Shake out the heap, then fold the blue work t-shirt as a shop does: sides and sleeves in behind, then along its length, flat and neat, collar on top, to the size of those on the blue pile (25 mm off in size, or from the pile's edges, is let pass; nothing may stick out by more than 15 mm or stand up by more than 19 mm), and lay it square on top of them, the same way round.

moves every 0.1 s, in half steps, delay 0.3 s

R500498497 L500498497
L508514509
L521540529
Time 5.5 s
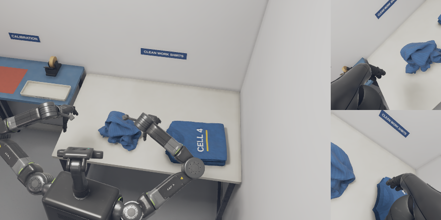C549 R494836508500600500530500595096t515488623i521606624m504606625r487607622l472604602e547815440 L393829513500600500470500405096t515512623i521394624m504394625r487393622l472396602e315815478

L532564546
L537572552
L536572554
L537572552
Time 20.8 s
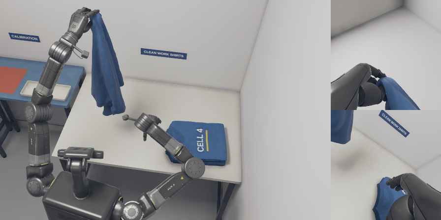C549 R494837508500600500530500595096t515488623i521606624m504606625r487607622l472604602e547815440 L434701554543535583484594469000t521435614i521415629m504458622r488431622l472428609e374773481

hold
hold
hold
hold
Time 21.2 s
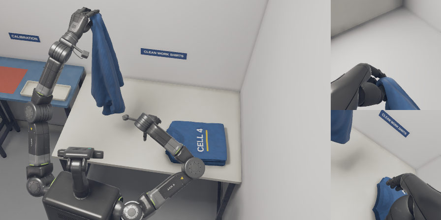C549 R494837508500600500530500595096t515488623i521606624m504606625r487607622l472604602e547815440 L434701554543535583484594469000t521435614i521415629m504458622r488431622l472428609e374773481

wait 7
R499494498503498500500
R501480504507488502500t500501500i500499500m500499500r500499500
R502464512514478504500i500499500m500499500l500499501
R503454516521470506500t500505502i500497501m500498500r500499500
R503452516522468508500t500501501i500499501m500498500r500498500
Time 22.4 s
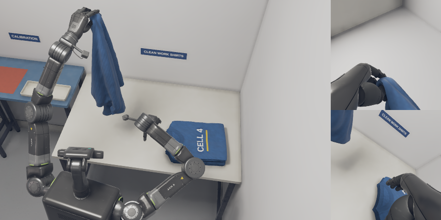C549 R494837508500600500530500595096t515488623i521606624m504606625r487607622l472604602e547815440 L434701554543535583484594469000t521435614i521415629m504458622r488431622l472428609e374773481

R503452516522468508500r500499500
R503452516521468506500i500499500m500498500r500498500l500499501
R503454516521468506500m500499500r500499500
R504454517521468506500t500501501i500501500m500498500r500498500
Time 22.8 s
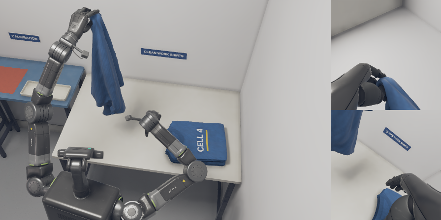C549 R494830511496600509516492598096t515491624i521604625m504605625r487605622l472603603e549817436 L434701554543535583484594469000t521435614i521415629m504458622r488431622l472428609e374773481

R502454519521468506500m500499500r500499500
R502454519521468506500t500502501i500502499m500498500r500499500l500499500
R501454517521468506500t500505501i500501500m500499500r500499500
R504452517522468508500t500509502i500498500m500498500r500498500
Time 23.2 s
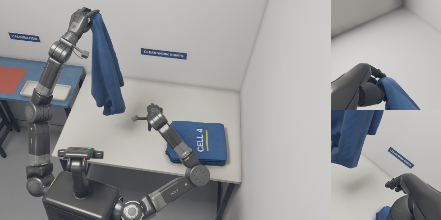C549 R495820516488597522493477597096t515490624i521599626m504603625r488603622l472601604e552819434 L435701554543535583484594469000t521435614i521415629m504458622r488431622l472428609e374773481

R504452517522468508500t500501500i500499500m500499500r500499500
R502454519521470506500t500503501i500497501m500498500r500498500
R500462516517474505500t500496499i500501500m500499500r500499500l499503499e484526531
R499476508510484502500t500503501i500497501m500498500e486528527
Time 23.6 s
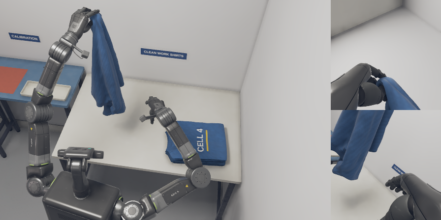C549 R495812520478592531474464589091t515495625i521601626m504601625r488602622l473597606e552822433 L435701554543535583484594469000t521435614i521415629m504458622r488431622l472428609e374773481

R498492501504494502500t500509501i500494501m500497500
Rt500514502i500492501m500496500
Rt500495499i500503499m500501500
Rt500490498i500506498
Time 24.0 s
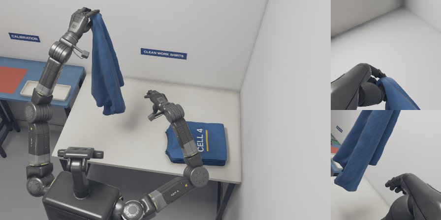C549 R496805523469588537461453579089t515496625i521600626m504599625r488600622l472599605e550826438 L435701553543534583484594469000t521435614i521415629m504458622r488431622l472428609e374773481

hold
hold
hold
R497494497
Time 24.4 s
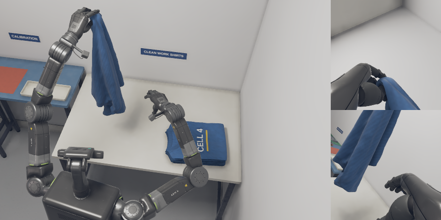C549 R496805523469587537461453579085t515498626i521598626m504598625r488600622l472600605e550827438 L435701553543535583484594469000t521435614i521415629m504458622r488431622l472428609e374773481

R496494495
hold
hold
hold
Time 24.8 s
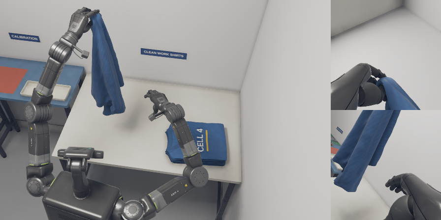C549 R496804523469587537461453579090t515494625i521600625m504599625r488600622l472600605e550827438 L435701554543535583484594469000t521435614i521415629m504458622r488431622l472428609e374773481

R498490501497502505500t500499500i500499500 L501512494500510500500
R501482504492504512500r500499500 L501528492500522500500e460530524
R501476507489506514500t500501500 L500540490500528500500e448540532
R499476508487506516500m500499500l500499500 L497542490500530500500e451542532
R501476507487506516500t500502500i500498500 L500540487500530500500e461542531
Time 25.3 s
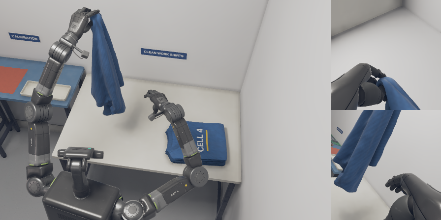C549 R496804523468587537462453579090t515494625i521599625m504599625r488600622l472600605e550826438 L435702553545535583484594470000t521435614i521415629m504458622r488431622l472428609e373774482

R502476506490506516500i500499500 L503540487500530500500e467544529
R504476505490506516500l501498501 L506540488500530500500
R502478506490508516500i500501500r500499500 L504540489500530500500
R502476506487508516500 L502540490500530500500
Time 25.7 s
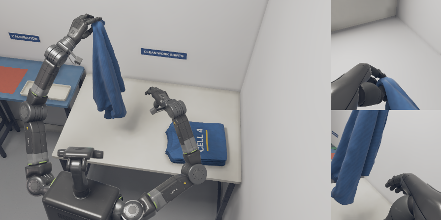C549 R496800525460586531470456585088t515495625i521598625m504599625r488599622l472599605e548824440 L436710551559535573478594473000t521435614i521415629m504458622r488431622l472428609e364781488

R501476504489506514500l500500501 L502538490500530500500
R501476504489506514500l500501500 L504538489500530500500
R504478505490506516500t500499500i500499500l499501500 L506540488500530500500
R504476505490506516500t500500499m500499500 L504540489500530500500
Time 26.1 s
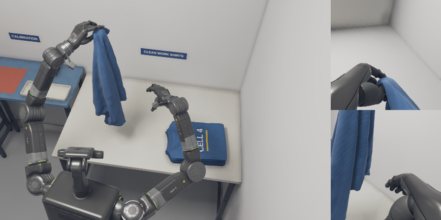C549 R496796526453584527478460589087t515496625i521598625m504598625r488599622l473597606e547821442 L438718549572535560473594478000t521435614i521415629m504458622r488431622l472428609e359790493

R502478506488506517500 L504540489500528500500
R502476506487506516500t500504500i500498500m500498500 L504538489500528500500
R502478506489506514500t500501500i500500501m500499500r500499500 L505540491500530500500
R502476506489508514500i500501500 L505538491499530498500
